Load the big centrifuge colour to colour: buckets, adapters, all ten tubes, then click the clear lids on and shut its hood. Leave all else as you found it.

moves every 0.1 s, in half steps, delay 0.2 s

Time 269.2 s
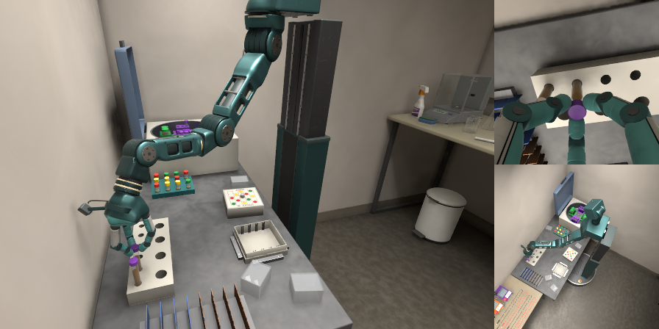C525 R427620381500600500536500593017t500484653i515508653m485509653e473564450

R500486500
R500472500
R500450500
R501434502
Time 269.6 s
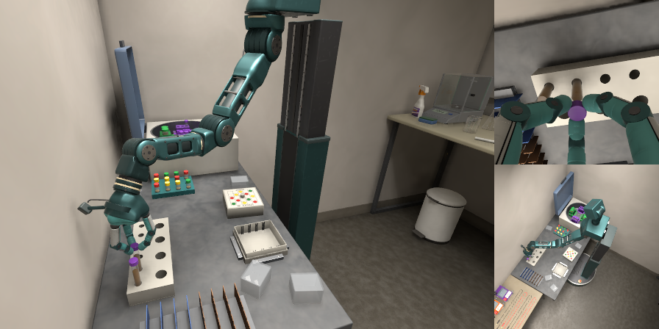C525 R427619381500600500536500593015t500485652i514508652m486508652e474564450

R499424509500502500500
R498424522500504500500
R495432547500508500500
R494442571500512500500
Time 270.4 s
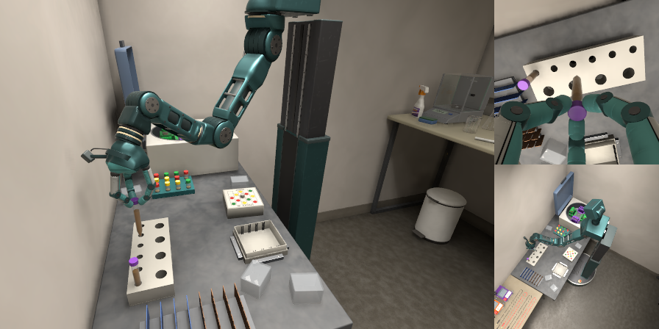C525 R425593399499600499546501589015t500485652i514508652m486508652e473568456

R485470637504524499500
R483472638504524499500
R483474636502524499500
R481476637502524499500
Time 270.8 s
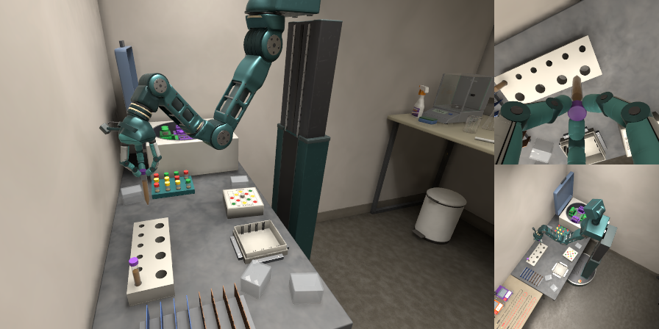C525 R422586426500600499560501580015t500485652i514508652m486508652e472574468

R482482638502526499500
R480486639500526500500
R477490638497528503500
R475492639498528505500
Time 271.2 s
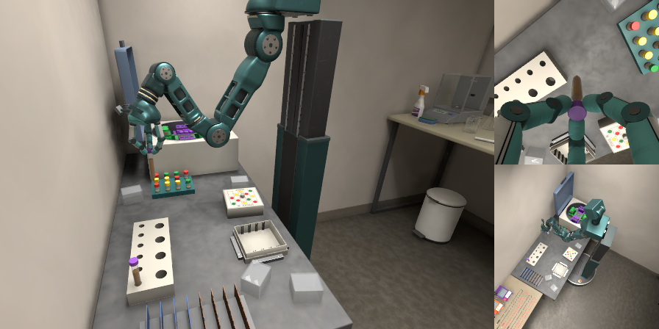C525 R418582454499600499573501568015t500485652i514508652m486508652e469576480

R477490638497526508500
R479486637497524510500
R479480637497524510500
R477474634497522508500
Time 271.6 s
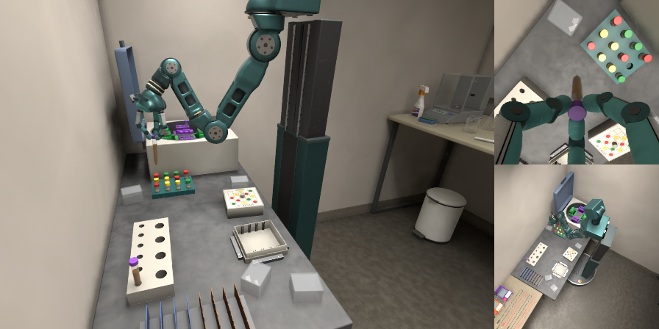C525 R413580483494600496585507553015t500485652i514508652m486508652e468578494

R474470631498520505500
R470466632497516503500
R471470634500512500500
R476476634501510497500
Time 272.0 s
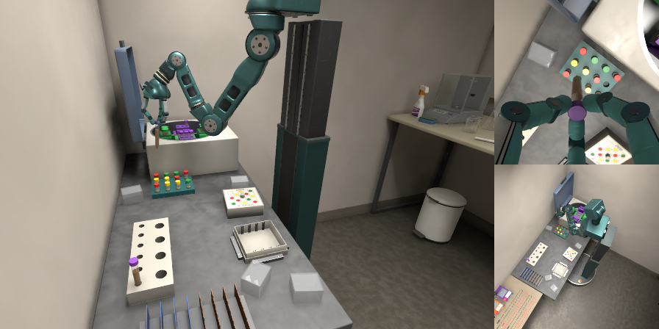C525 R407573514489599495592512538015t500485652i514508652m486508652e463574513

R486482634503508497500
R493484636504506494500
R502486637504504494500
R509486638503504492500
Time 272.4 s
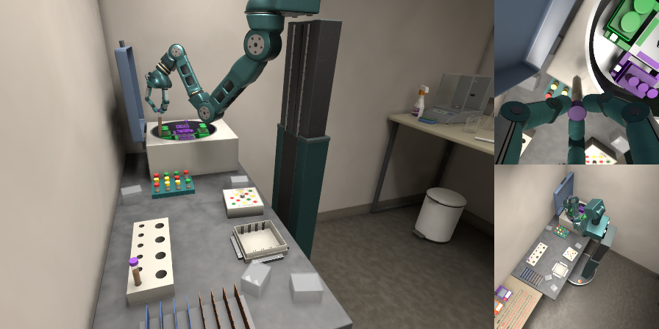C525 R403569539491599496594510533015t500485652i514508652m486508652e460567525

R518486637503502492500
R521486636503500492500
R524490630504500494500
R524496626505500496500
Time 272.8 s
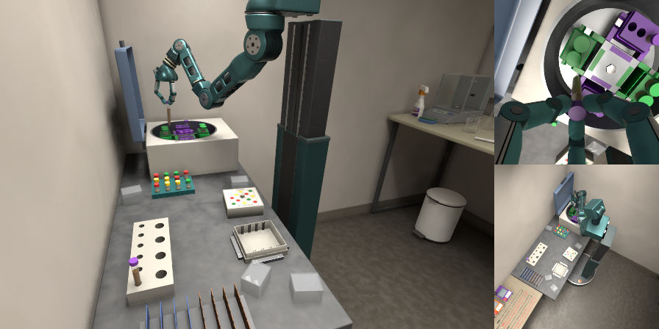C525 R405567567497600497595504531015t500485652i514508652m486508652e459557541

R520508610
R514520591502500499500
R508532564502500499500
R505538539
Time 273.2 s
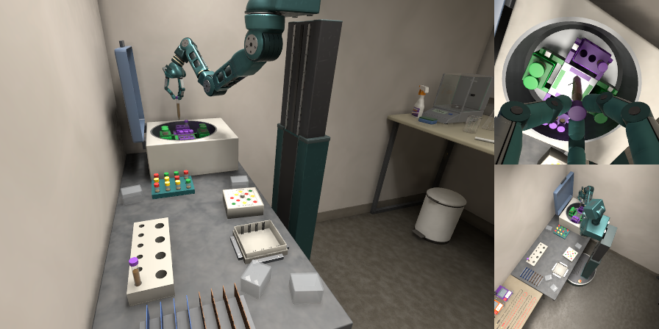C525 R410568594500600499595501532015t500485652i514508652m486508652e462544556

R501538519
R500532506
R500518500
hold
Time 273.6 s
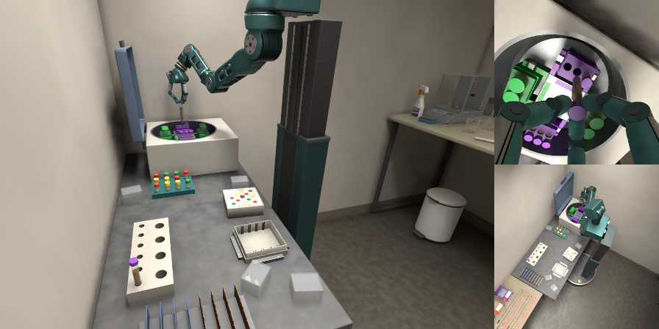C525 R410574600500600499595500532015t500485652i514508652m486508652e464543558

hold
hold
R497506499
R497512499502500499500
R497516499
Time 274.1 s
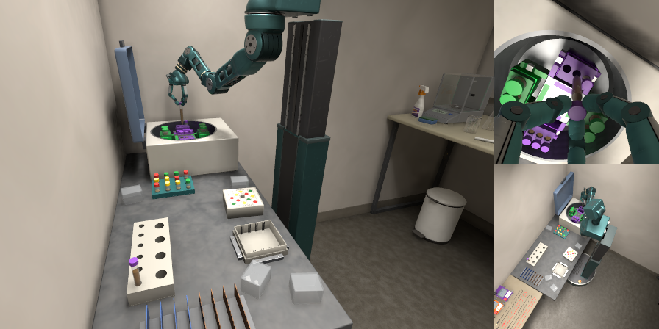C525 R410576600500600500595500532015t500485652i514508652m486508652e464544557

R499518498
R500524500
R500528500
R500532500
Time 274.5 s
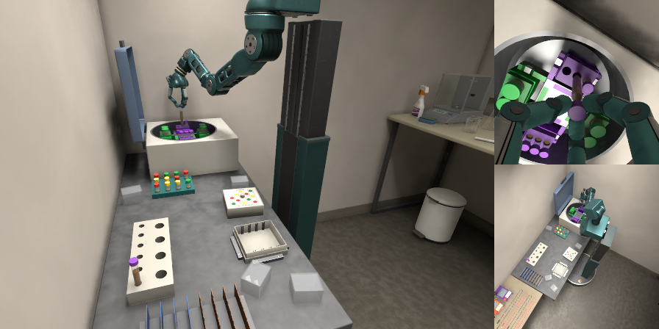C525 R410580600500600500595500532015t500485652i514508652m486508652e464546557

R500536500
R500542500
R499546498
R501548497
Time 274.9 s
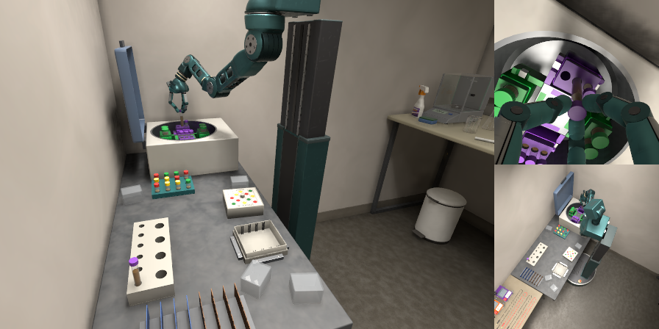C525 R410587600500600500595500532015t500485652i514508652m486508652e465548556

R500544500
R500538500
R500530500
R500522500
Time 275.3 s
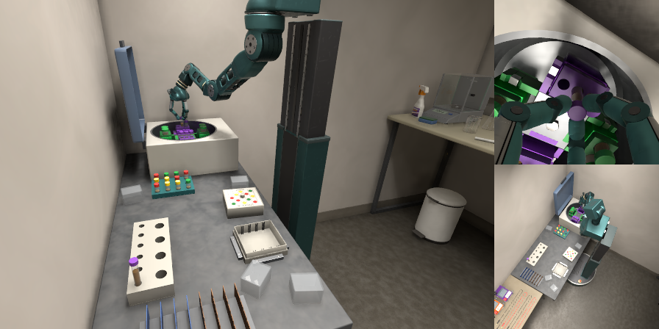C525 R410596600500600500595500532015t500485652i514508652m486508652e466551554

R500514500
R500508500
hold
hold
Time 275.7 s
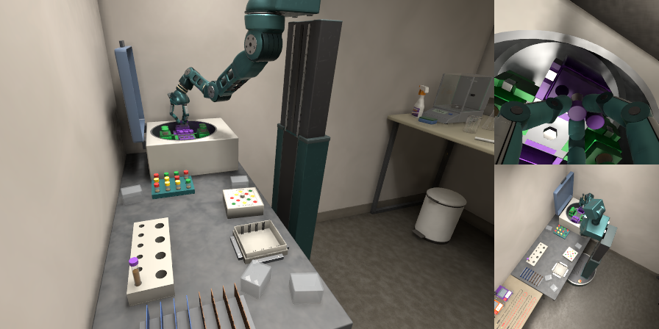C525 R410600600500600501595500532015t500485652i514508652m486508652e466552553

Rt500503499i494497498m506497498
Rt500500501i499500500m501500500
Rt500499500i501500500m499500500
Rt500499500i501501500m499501500
Rt500498499i502501499m498501499
Rt500497499i502501499m498501499
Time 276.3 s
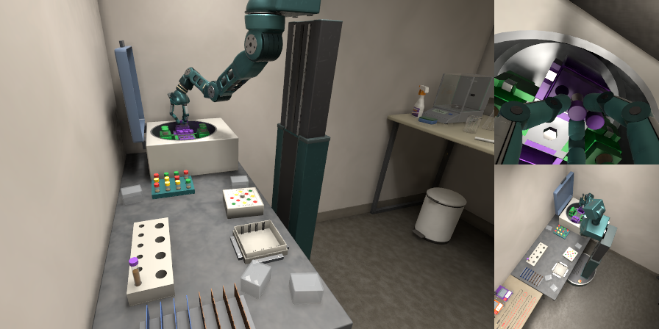C525 R410600600500600501595500532018t500483652i515509653m484509652e466552553

Rt500497500i503502500m497502500
Rt500497500
Rt500497501
Ri501501500
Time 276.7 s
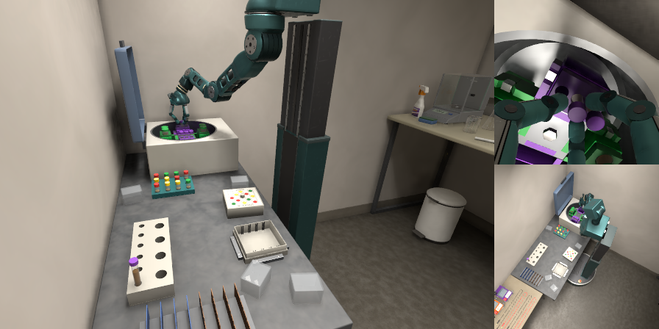C525 R410601600500600500595500532024t500480652i518510652m482510652e467552553

R500492500
R500480500
R501464497
R502448493
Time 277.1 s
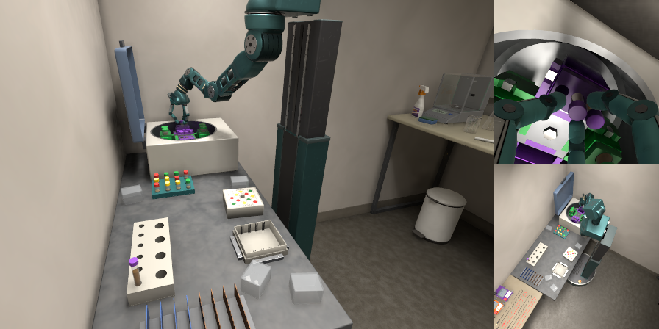C525 R410600600500600501595500532027t500478652i519511652m481511652e466552553

R501442480500498500500
R502448461500496500500
R506464433499492498500
R508478406497488499500
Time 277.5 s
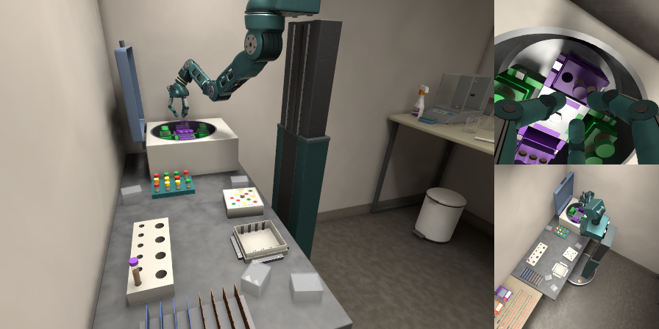C525 R410588596500600501594500533028t500478653i519511652m481511652e466553552

R508490385497486499500
R510500372500484500500
R508508363500484500500
R507516360499486503500
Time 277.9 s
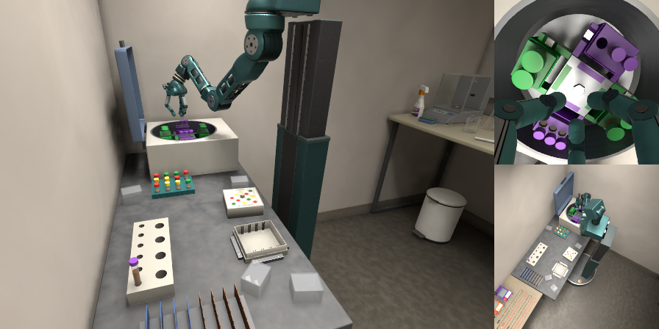C525 R412585574500600501591500542028t500478653i519511652m481511652e467564541

R505518360497486503500
R503520361497484503500
R504518363498484501500
R506516362498484501500
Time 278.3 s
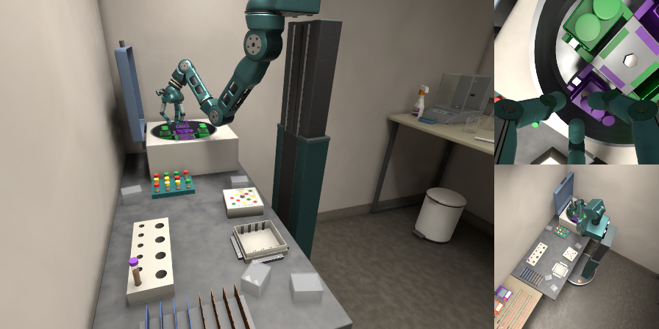C525 R414588549498600501587502550028t500478653i519511652m481511652e470572529

R508510363498484501500
R510508363499482498500
R512506362499480498500
R515504363499480496500
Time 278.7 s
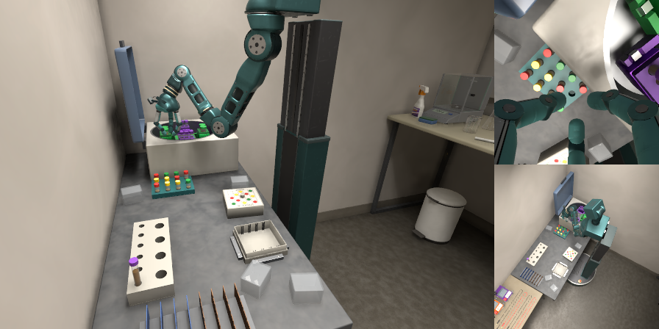C525 R415591520497600500580502560028t500478653i519511652m481511652e474579514

R515500365499480496500
R517500362500480496500
R515502363499480498500
R515504363499480498500
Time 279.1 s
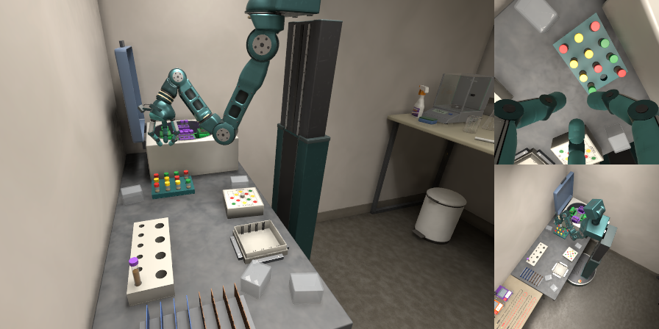C525 R419591492499600501571500571028t500478653i519511652m481511652e476582502

R513506364497480499500
R512508362498482501500
R512508362498482501500
R512508362498480501500
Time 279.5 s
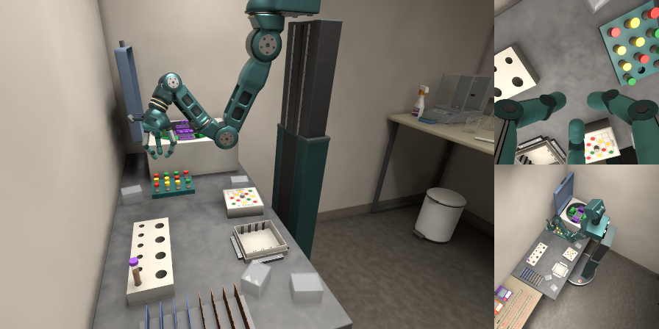C525 R422593463501600501560499580028t500478653i519511652m481511652e477582490

R511508364498480501500
R511508364498482501500
R510508363498482501500
R510510363496482501500
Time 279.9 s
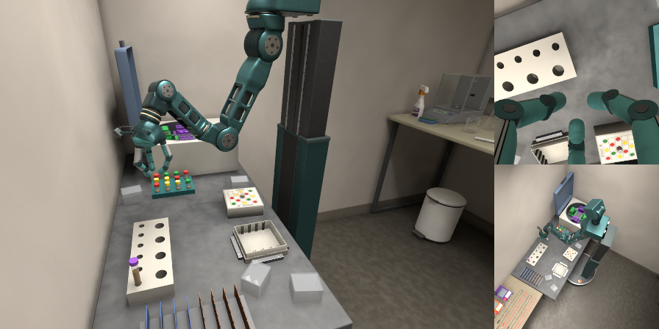C525 R425594435500600501549499587028t500478653i519511652m481511652e476579478

R510510363496480501500
R511510364498480501500
R511512364498482501500
R509518365498482501500
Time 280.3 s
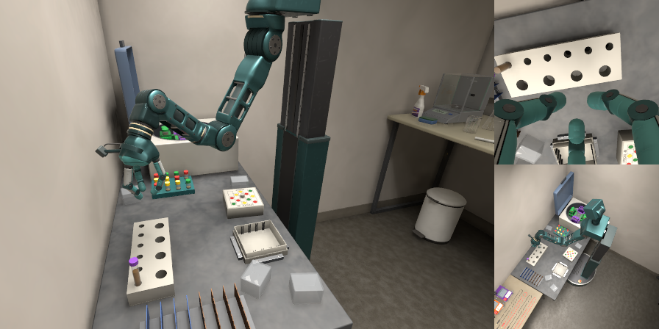C525 R428596406500600501536499593028t500478653i519511652m481511652e475574464

R507524377498484501500
R505532393498486501500
R503542419496488500500
R501550448496492500500
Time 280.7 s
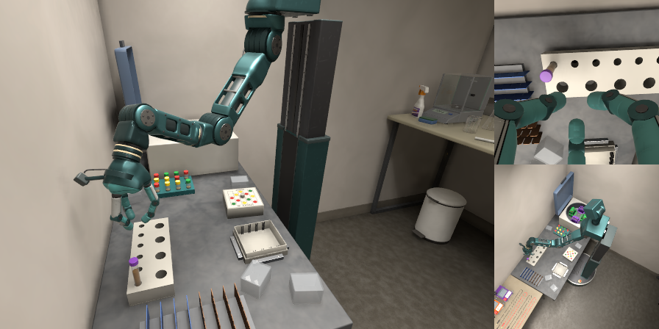C525 R431601380500600501525499597028t500478653i519511652m481511652e473563449

R497550475
R496542491
R497528497498500501500
hold
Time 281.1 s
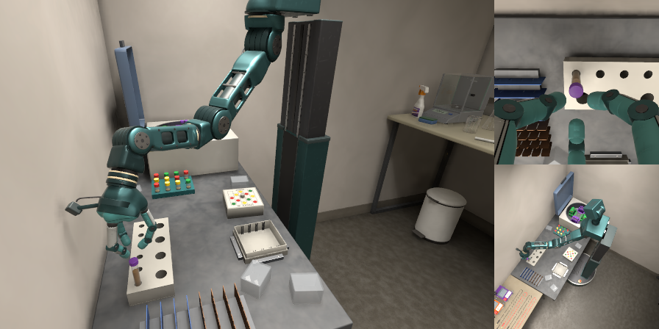C525 R431611370500600500520500598028t500478653i519511652m481511652e472556442

hold
hold
R499500503
R499504503
R501512502
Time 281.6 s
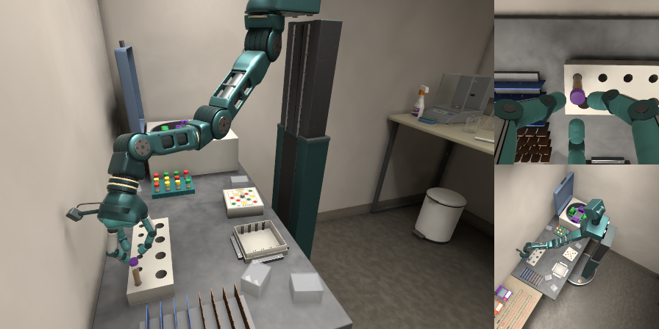C525 R431613369500600500520500598028t500478653i519511652m481511652e471555442

R501520502
R500528500
R500530500
R500526500
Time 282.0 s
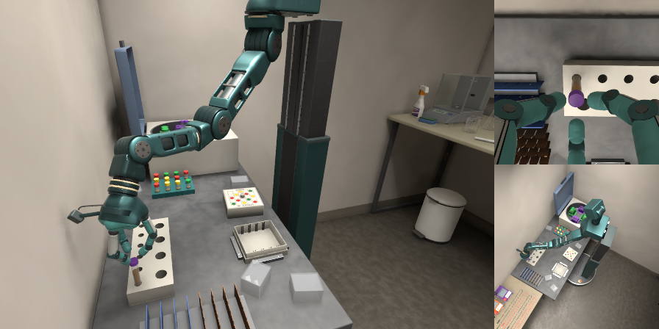C525 R431615370500600500520500598028t500478653i519511652m481511652e472556442

R500516500t500505500i496498500m503498500
hold
Rt500505500i496498500m504498500
Rt500505500i496498500m504498500
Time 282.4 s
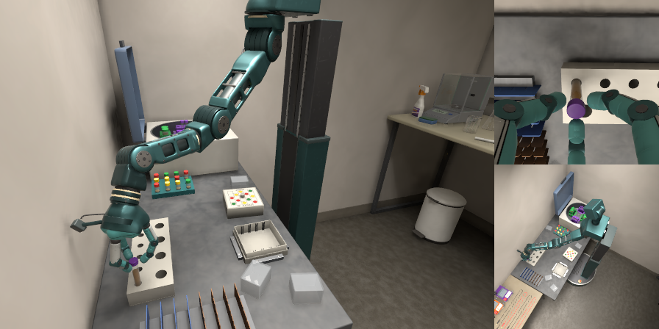C525 R431621370500600500520500598026t500479653i519511652m481511652e471555442

Rt500505500i496498500
Rt500502499i499499499m501499499
Rt500504497i494497497m506497497
Rt500507496i490494495m510494495
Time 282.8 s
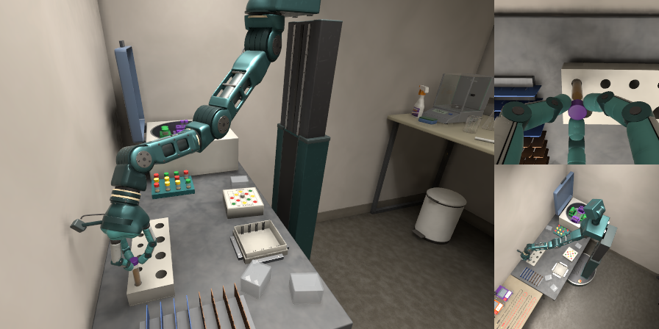C525 R431620370500600500520500598017t500485653i515509653m484509653e471555442

R500494500t500508496i489494494m511494494
R500482500
R500462500
R500442500m510495495
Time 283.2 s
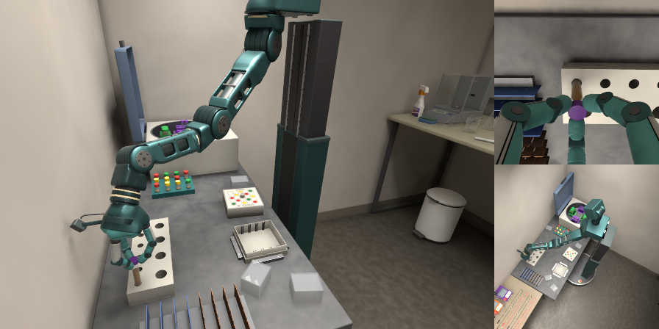C525 R431620370500600500520500598015t500485652i514508652m486508652e471555442

R500428506
R501422513501502502500
R498428533501506502500
R497436557502510499500
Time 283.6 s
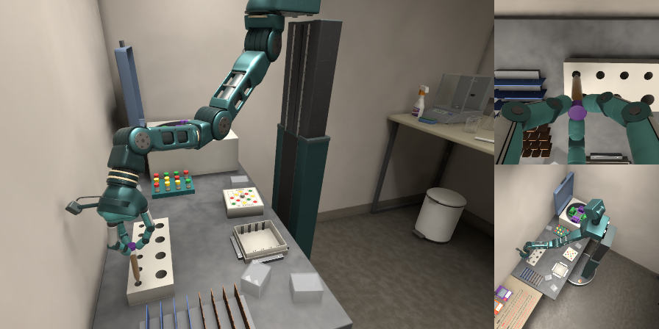C525 R431608370500600499520501598015t500485652i514508652m486508652e472556442

R493444585501516497500
R487450608502520499500
R483456625502524499500
R481462632502526499500
